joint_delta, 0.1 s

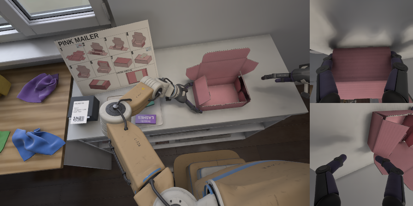R joints 94 55 -98 118 -49 -11 64, 450 -206 885, 41 42 -81, -1 89 46, 73, tips 0 -46 146, 0 44 147. L joints 79 35 -108 78 -26 28 -38, 450 104 783, 1 -75 -66, 100 1 0, 126, tips 0 77 144, 0 -74 145. Torso joints 439. Base. Camera 108 282 1559, 40 4 -91, -9 -99 -8

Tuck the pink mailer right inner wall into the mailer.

R454540481479560500423496t500501500i500498500 L500499500499499501500494t500481506i500527507
